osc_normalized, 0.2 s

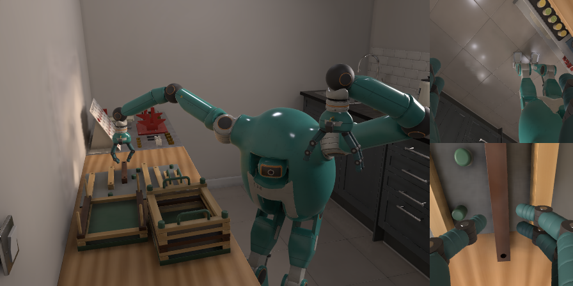R 168 -795 890, 2 -2 -100, 71 -70 3, 33, tips 0 -25 145, 12 24 146, -12 25 147. L 398 313 1169, 0 0 -100, 0 -100 0, 126, tips 0 75 145, 12 -74 147, -12 -74 147. Base. Camera 1411 587 1552, -79 -53 -31, -55 84 -2

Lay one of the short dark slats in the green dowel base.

[-0.011, 0.002, -0.138, 0.000, 0.000, 0.027, 0.48, 0.000, 0.000, 0.000, 0.000, 0.000, 0.000, 0.000, 0.000, 0.000, 0.000, 0.000, 0.000, 0.000, 0.000, 0.000, -1.00, 0.000, 0.000, 0.000, 0.000, 0.000, 0.000, 0.000, 0.000, 0.000, 0.000, 0.000, 0.000]
